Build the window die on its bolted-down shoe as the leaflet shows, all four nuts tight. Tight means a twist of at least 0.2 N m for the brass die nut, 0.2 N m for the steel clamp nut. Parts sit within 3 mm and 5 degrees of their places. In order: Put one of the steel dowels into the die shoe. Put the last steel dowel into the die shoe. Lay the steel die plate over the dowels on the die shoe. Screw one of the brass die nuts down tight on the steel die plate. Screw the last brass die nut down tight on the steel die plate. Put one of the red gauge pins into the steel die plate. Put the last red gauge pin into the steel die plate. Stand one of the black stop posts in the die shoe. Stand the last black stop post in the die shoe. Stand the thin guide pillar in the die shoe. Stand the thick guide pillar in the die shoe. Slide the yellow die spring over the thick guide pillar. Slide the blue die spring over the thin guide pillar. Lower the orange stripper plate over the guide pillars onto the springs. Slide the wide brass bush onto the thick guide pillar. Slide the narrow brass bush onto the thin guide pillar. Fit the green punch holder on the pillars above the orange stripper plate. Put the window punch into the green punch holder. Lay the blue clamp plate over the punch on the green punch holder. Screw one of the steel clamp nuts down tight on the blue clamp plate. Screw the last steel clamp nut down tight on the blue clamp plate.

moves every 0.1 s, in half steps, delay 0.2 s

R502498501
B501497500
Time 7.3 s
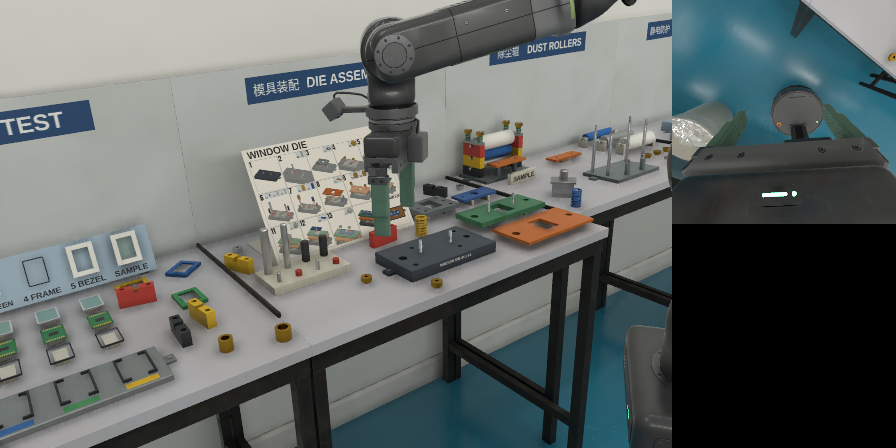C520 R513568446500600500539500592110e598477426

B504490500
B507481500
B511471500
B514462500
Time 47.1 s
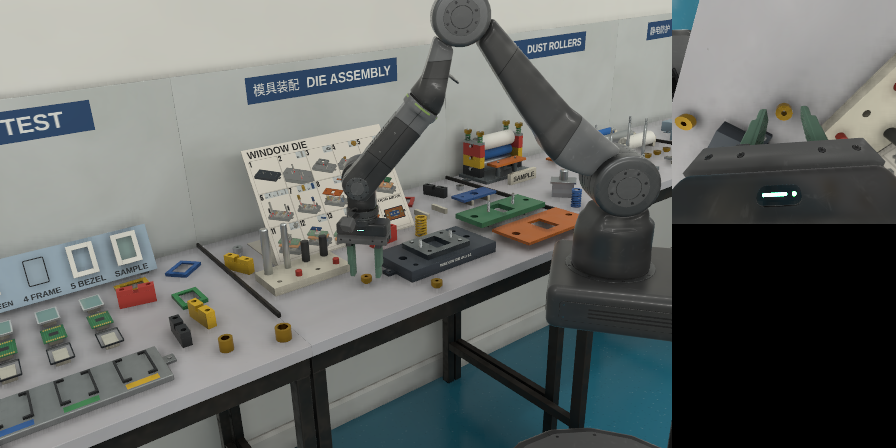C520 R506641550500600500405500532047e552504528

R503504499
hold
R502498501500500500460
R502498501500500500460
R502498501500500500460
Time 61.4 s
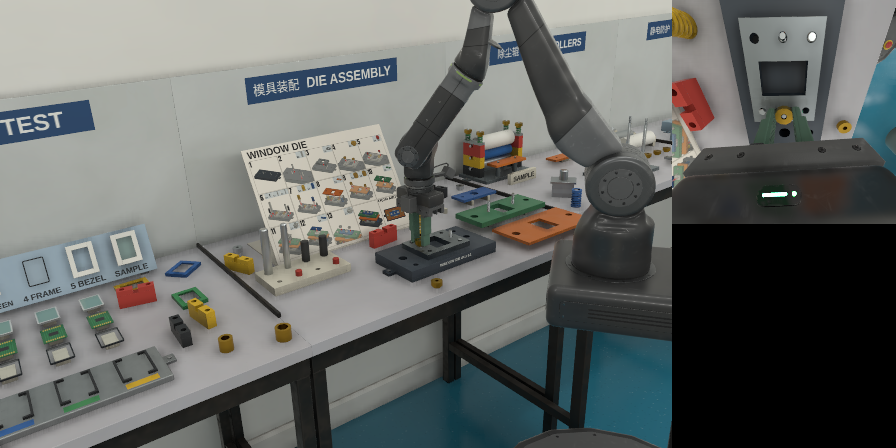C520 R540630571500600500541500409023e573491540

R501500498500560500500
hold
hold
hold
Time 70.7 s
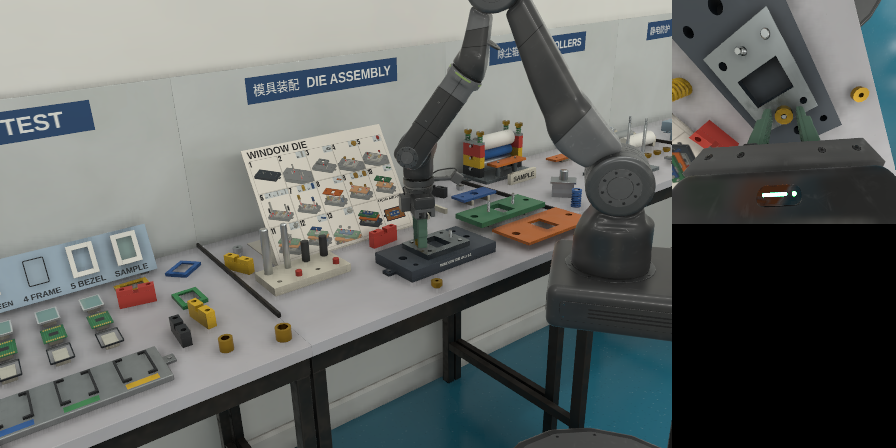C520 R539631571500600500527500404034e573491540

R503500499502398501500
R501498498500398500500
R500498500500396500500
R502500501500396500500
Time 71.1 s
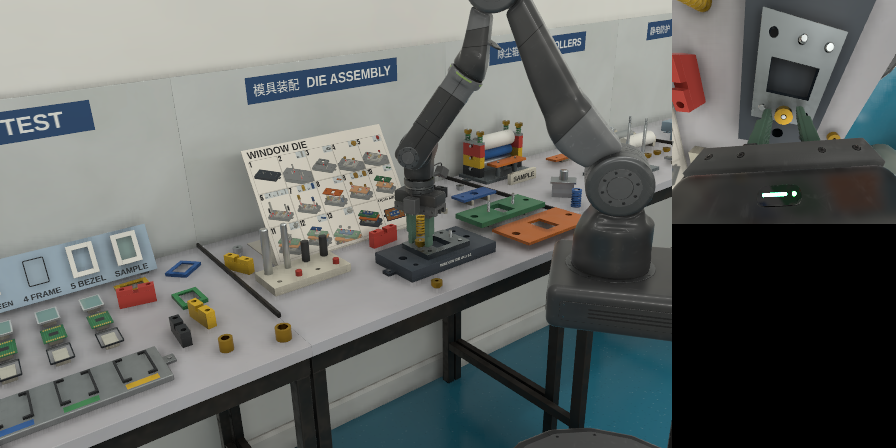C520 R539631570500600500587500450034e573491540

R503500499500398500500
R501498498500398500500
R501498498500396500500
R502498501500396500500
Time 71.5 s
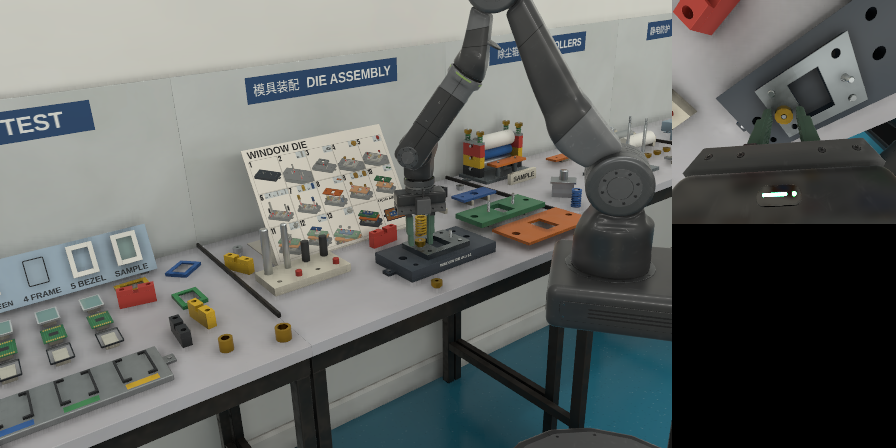C520 R539631570500600500596500526034e572491540

R502498501500398500500
R503498499500398500500
R501500498500398500500
R501500498500396500500
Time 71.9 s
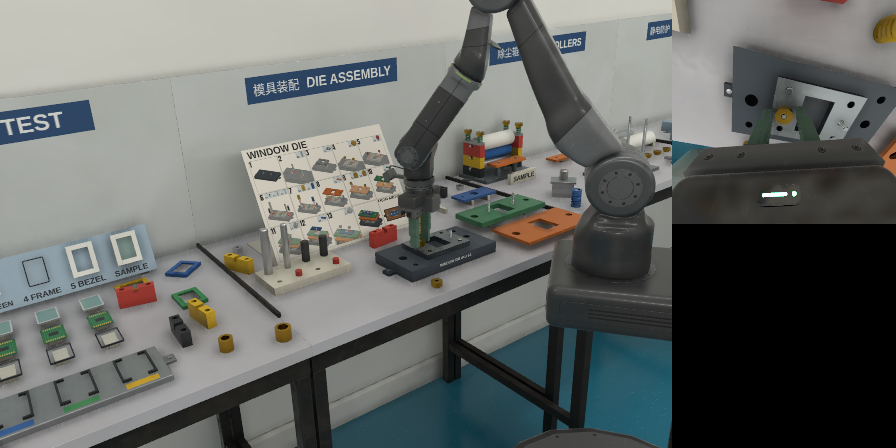C520 R539631570500600500549500587034e573491540

R502500501500396500500
R503498499500398500500
R503498499500398500500
R503498499500396500500
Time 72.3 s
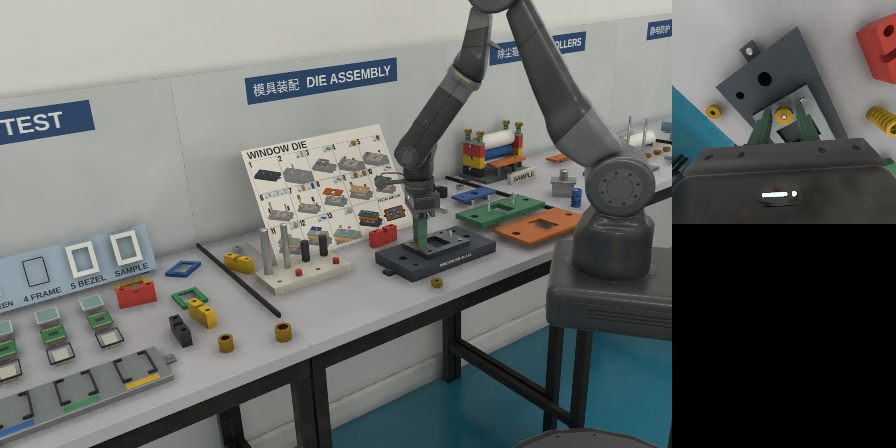C520 R539631570500600500473500596034e572491540

R502500501500396500500
R500500500499398502500
R501498498499398502500
R503498499502398501500
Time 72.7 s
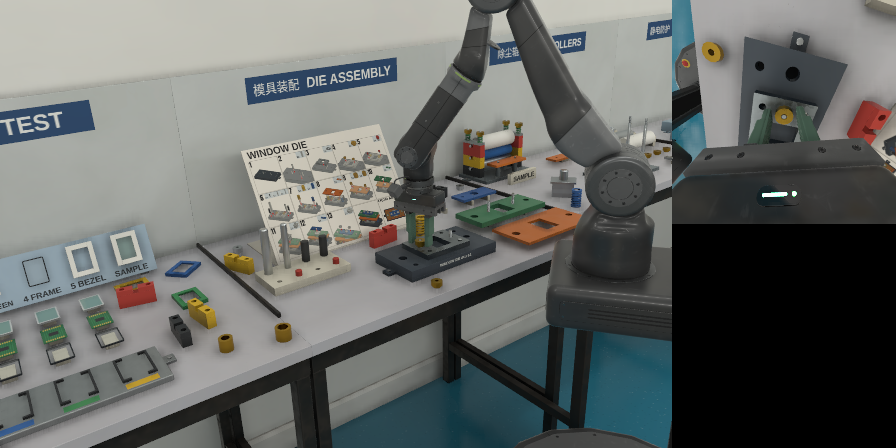C520 R539631570500600499413501549034e572491540

R503498499502396501500
R503498499500396500500
R502498501500398500500
R500500500500422500500
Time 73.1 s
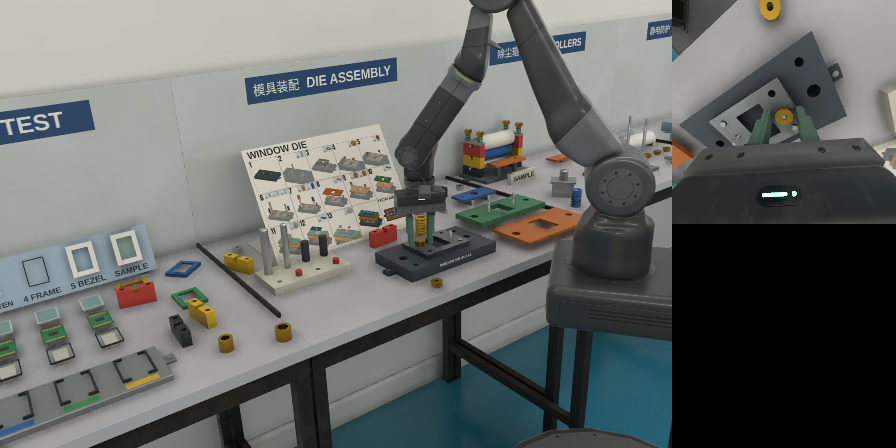C520 R540631570500600500404500473034e573491540

R501500498500462500500
hold
hold
R502498501500500500466
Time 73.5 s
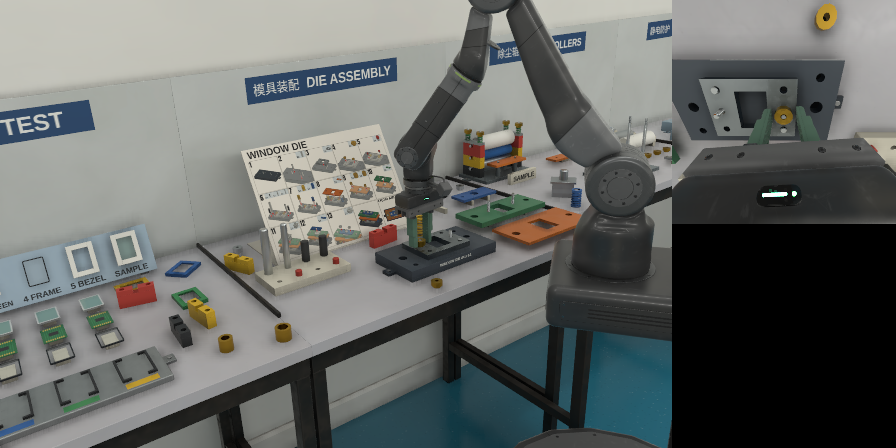C520 R539631570500600500420500441034e572491540

hold
hold
hold
hold
hold
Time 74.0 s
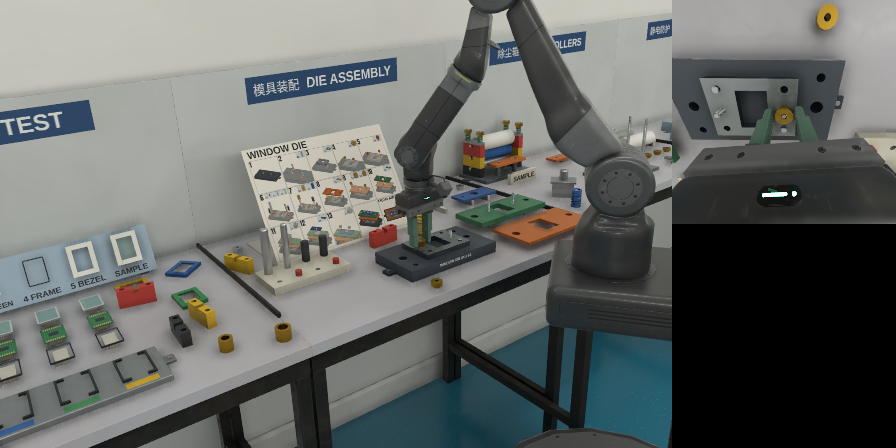C520 R539631571501600500420500440024e572491540

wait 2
R501500498500544500500
R501500498500588500500
R501500498500602500500
R501500498500604500500
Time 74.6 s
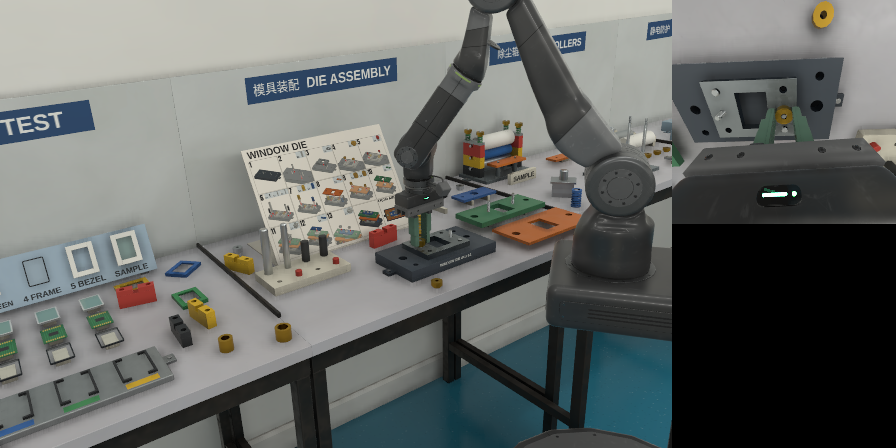C520 R539631571501600500408500460023e572491540

R501500498500604500500
R501500498500602500500
R501500498500602500500
R501500498500604500500
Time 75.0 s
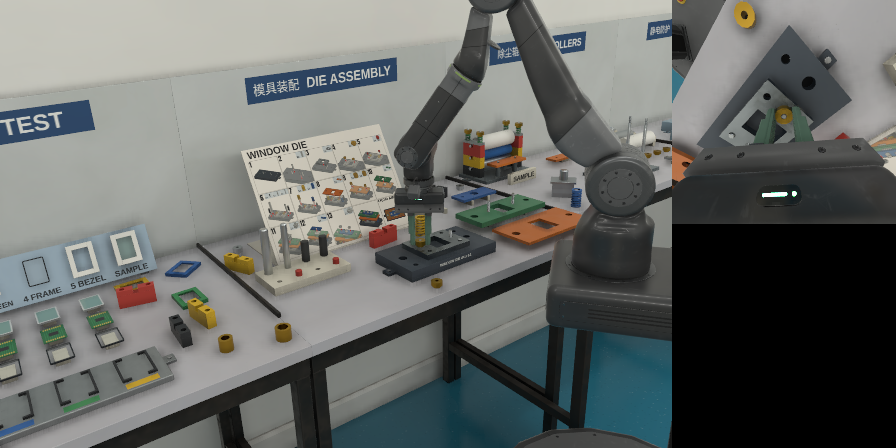C520 R539631571500600500407500537023e572491540

R501500498500604500500
R501500498500602500500
R501500498500602500500
R501500498500604500500
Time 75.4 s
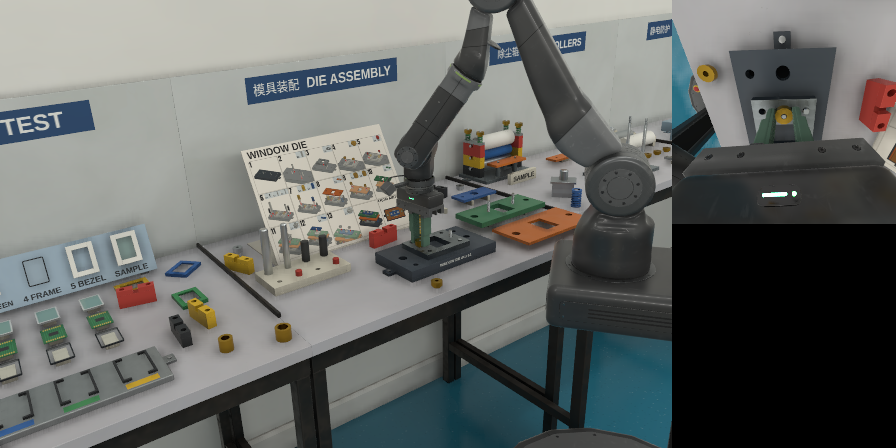C520 R539631571500600500460500592023e573491540

R501500498500604500500
R501500498500602500500
R501500498500602500500
R501500498500604500500
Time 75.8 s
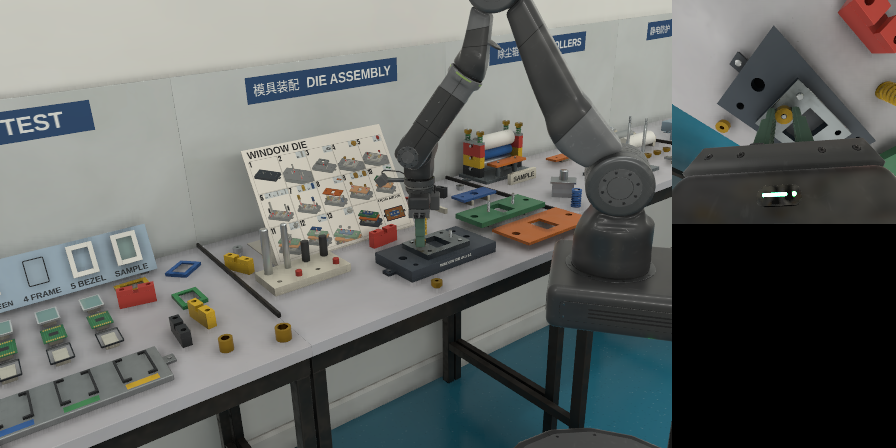C520 R539631570500600500537500593023e573491540

R501500498500604500500
R501500498500602500500
R501500498500602500500
R501500498500604500500
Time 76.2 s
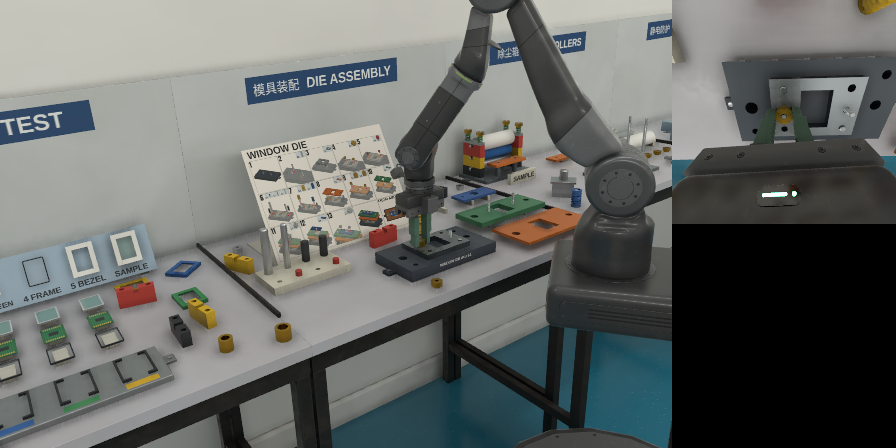C520 R539631570500600500592500540023e572491540

R501500498500604500500
R501500498500602500500
R503500499500602500500
R503500499500604500500
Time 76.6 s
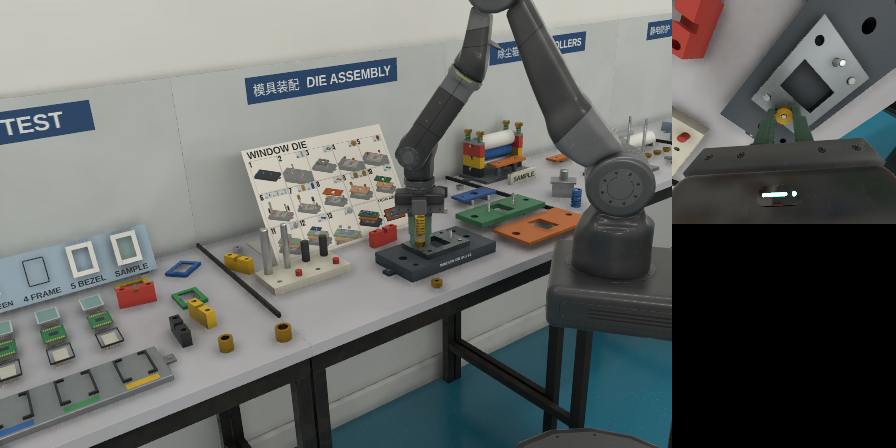C520 R539631570500600500593500463023e572491540

R503500499500604500500
R503500499500602500500
R503500499500602500500
R503500499500596500500
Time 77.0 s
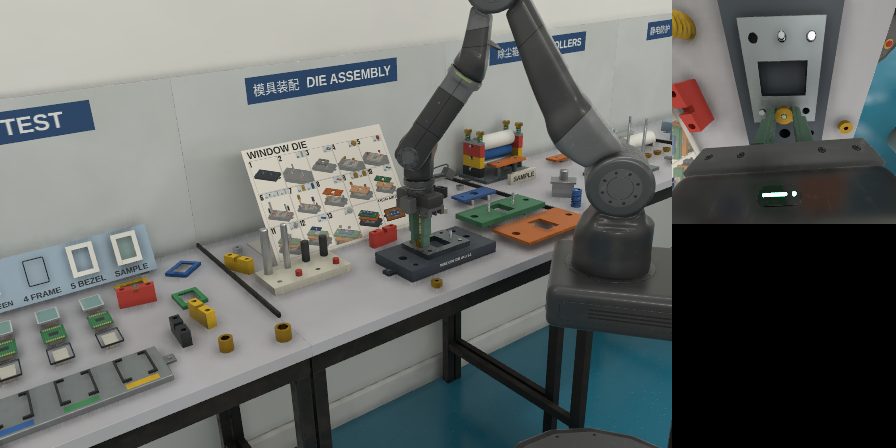C520 R539631571500600500540500408023e572491540

R503500499500560500500
R503500499500522500500
hold
hold
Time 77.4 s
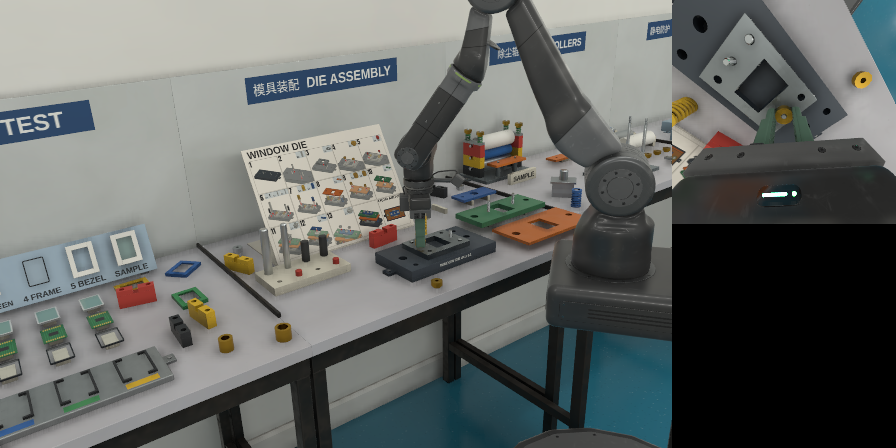C520 R539631571501600500485500401023e572491540

R503500499500498500511
hold
hold
hold
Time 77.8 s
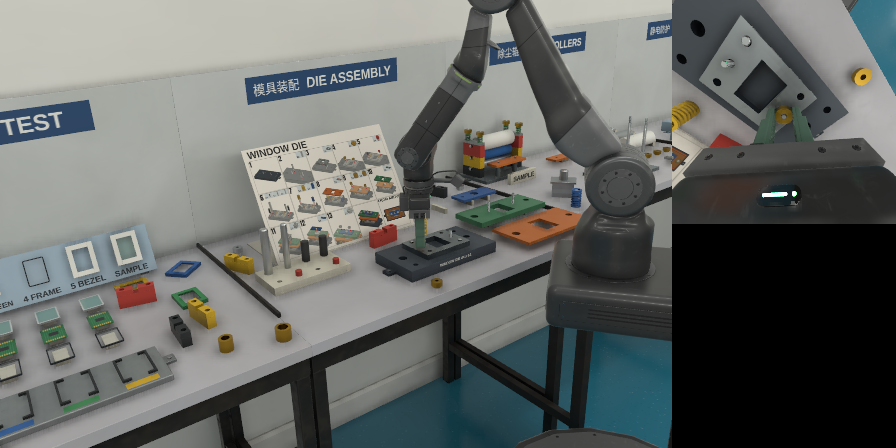C520 R540631570501600500485500401029e572491540

R500498500499494502500
R500498500499458502500
R500498500500418500500
R501498498500400500500
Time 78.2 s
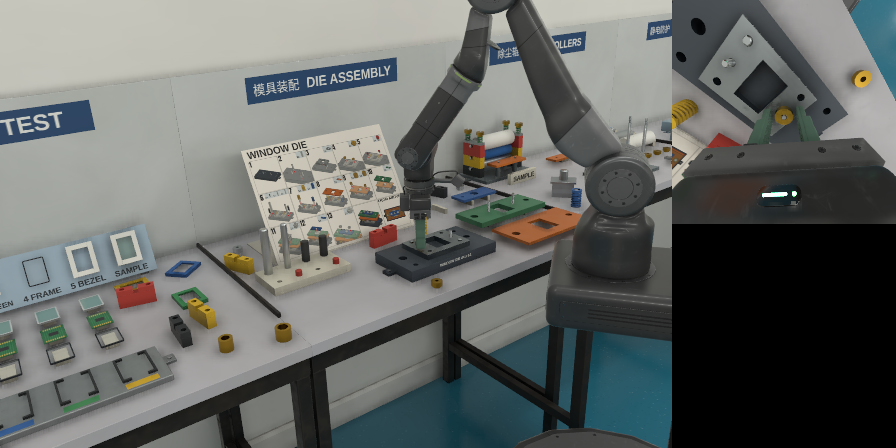C520 R540631571500600500499500400034e572491540

R501498498500396500500
R503498499502396501500
R503500499500398500500
R503500499500398500500
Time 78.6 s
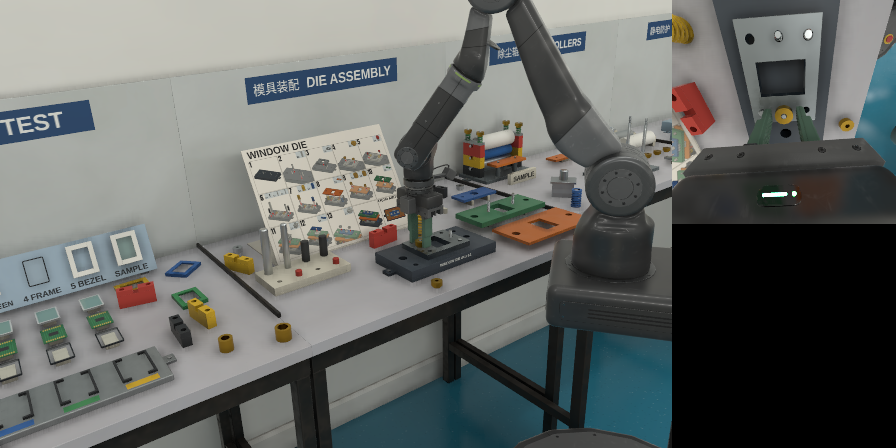C520 R539631570500600500569500428034e572491540

R500498500500398500500
R500498500500396500500
R502498501500396500500
R503500499500398500500
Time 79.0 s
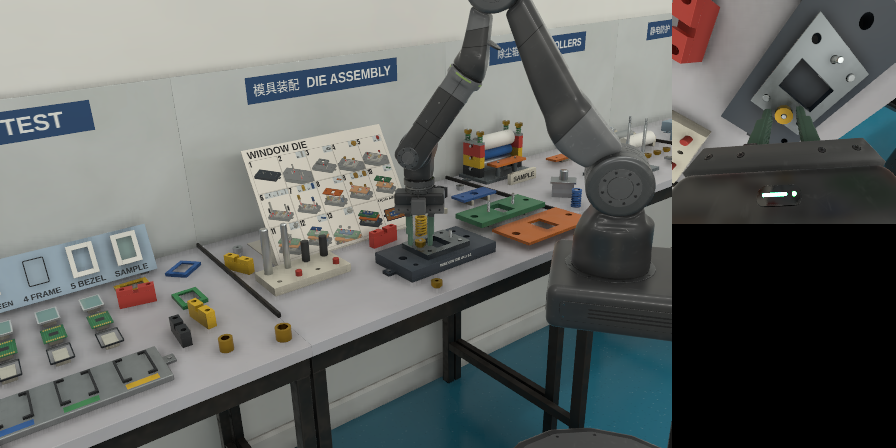C520 R539631570500600500600500498034e572491540

R503500499500398500500
R501498498500396500500
R500498500500396500500
R502498501500398500500
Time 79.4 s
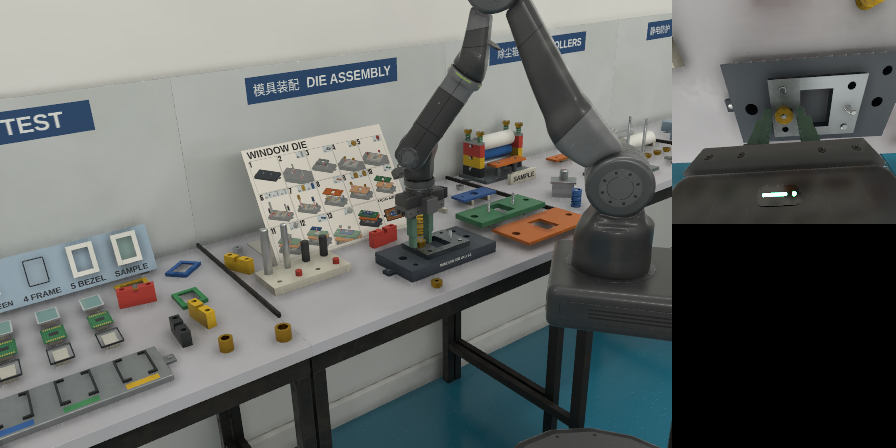C520 R539631570500600500572500569034e572491540

R503500499500398500500
R503500499500398500500
R501498498500398500500
R501498498500396500500
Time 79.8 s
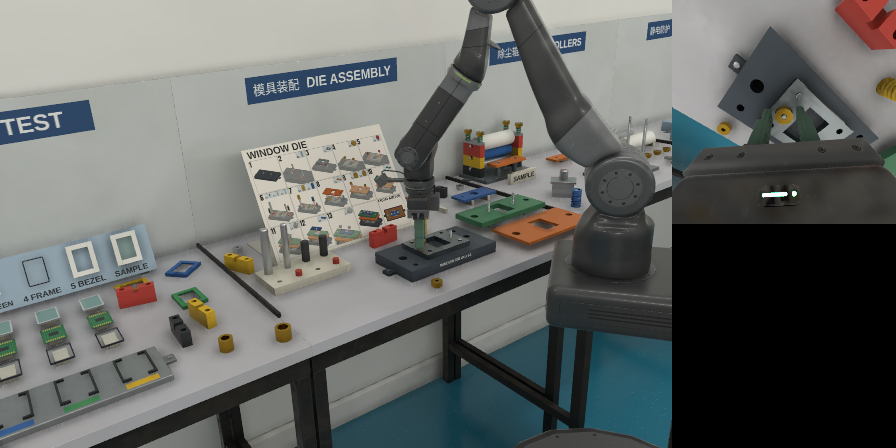C520 R539631570500600500503500600034e572491540

R503498499500396500500
R502500501500398500500
R502500501500398500500
R503498499500396500500
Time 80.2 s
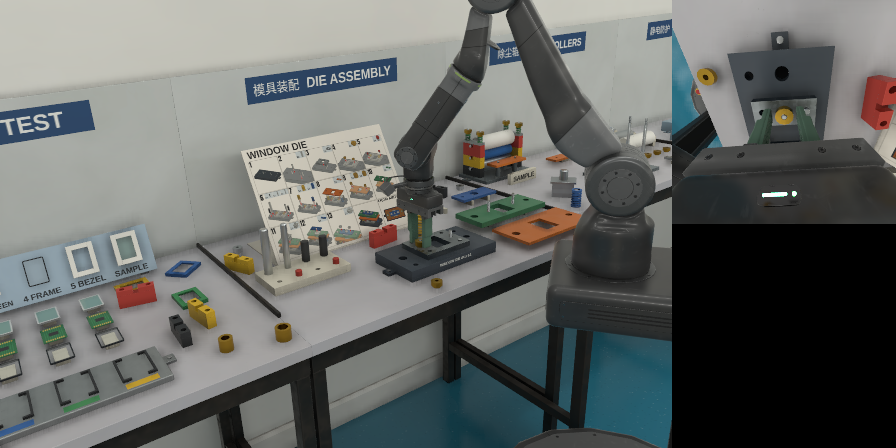C520 R539631570500600500431501573034e572491540

R503498499500396500500
R503498499499398502500
R501500498499398502500
R501500498502396501500
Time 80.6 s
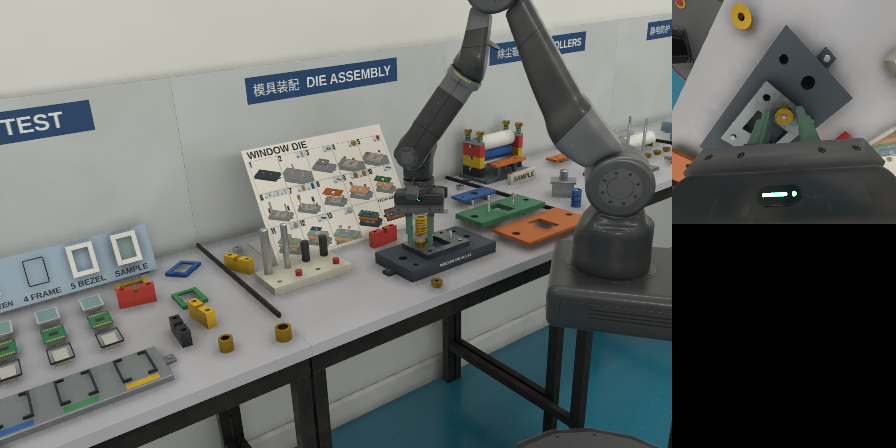C520 R539631570500600499400500503034e572491540

R502498501502404501500
R502498501500442500500
R502498501500480500500
hold
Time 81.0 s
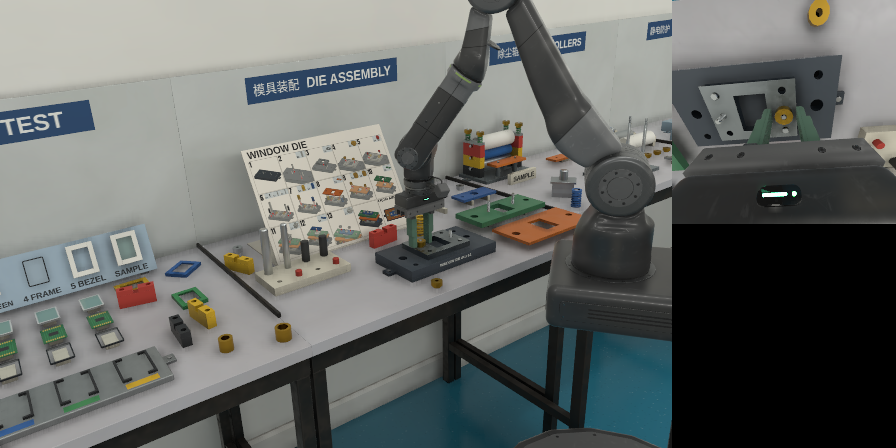C520 R540631571500600500419500442034e572491540

R501498498500500500466
R501500498
hold
hold
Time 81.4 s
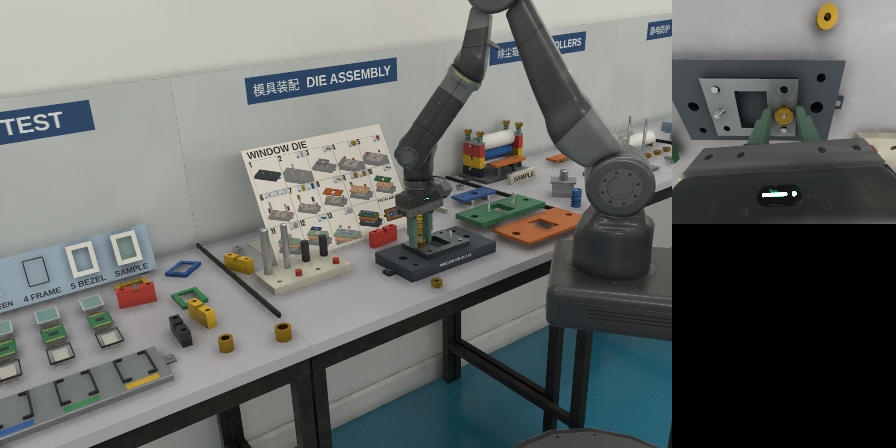C520 R539631570501600500420500441034e572491540

hold
hold
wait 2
R501498498499544502500
R501498498499588502500
